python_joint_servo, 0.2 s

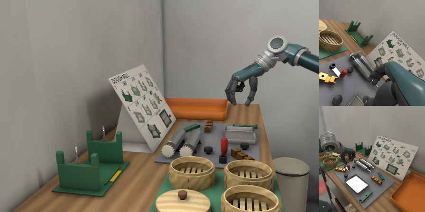R joints -38 9 83 113 75 -79 -46, 111 -540 171, 14 -3 -99, 96 -24 14, 32, tips 15 22 124, 24 69 125, 6 70 125, -10 40 66, -21 39 60. Torso joints 864. Base. Camera 682 420 429, -27 -93 -24, -96 29 -3
arm.servo_j([-0.664, 0.165, 1.450, 1.973, 1.316, -1.387, -0.807])
arm.gripper.move(0.032)
arm.move_thumb(0.015, 0.022, 0.124)
arm.move_index(0.024, 0.069, 0.125)
arm.move_middle(0.006, 0.070, 0.125)
arm.move_ring(-0.010, 0.040, 0.066)
arm.move_little(-0.021, 0.039, 0.060)
torso.move(0.864)
base.move(0.000, 0.000, 0.000)

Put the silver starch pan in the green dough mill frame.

arm.servo_j([-0.678, 0.117, 1.531, 1.879, 1.377, -1.367, -0.925])
arm.gripper.move(0.026)
arm.move_thumb(0.015, 0.025, 0.124)
arm.move_index(0.024, 0.067, 0.125)
arm.move_middle(0.006, 0.067, 0.125)
arm.move_ring(-0.010, 0.041, 0.066)
